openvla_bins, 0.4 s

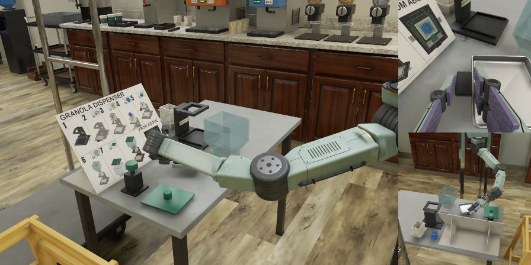R -104 81 1292, 10 19 98, 99 1 -10, 27. Base. Camera 686, -4 -91 -42

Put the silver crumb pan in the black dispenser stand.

136 116 90 126 79 105 0 128 128 128
